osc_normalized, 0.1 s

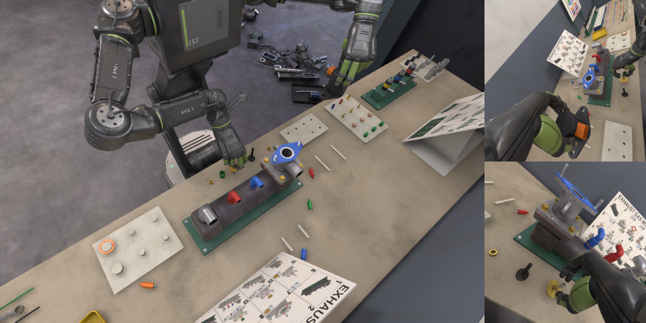R 398 -87 69, 0 -1 -100, 100 0 0, 25, tips 15 27 124, 24 68 125, 7 67 125, -10 40 65, -21 39 59. L 462 225 334, 0 1 -100, -71 70 0, 45, tips 15 -15 124, 23 -75 125, 6 -75 125, -10 -43 56, -22 -42 51. Base. Camera 769 -378 821, -40 35 -85, 58 81 6

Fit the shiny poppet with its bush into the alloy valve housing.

[0.000, 0.000, 0.000, 0.000, 0.000, 0.000, 0.47, 0.000, -0.021, 0.005, 0.000, 0.000, 0.000, -0.003, 0.012, 0.007, 0.000, 0.000, 0.010, 0.001, -0.002, 0.010, 0.000, 0.000, 0.000, 0.000, 0.000, 0.000, 0.39, 0.000, 0.000, 0.000, 0.000, 0.000, 0.000, 0.000, 0.000, 0.000, 0.000, 0.000, 0.000, 0.000, 0.000, 0.000, 0.000, 0.000, 0.000]
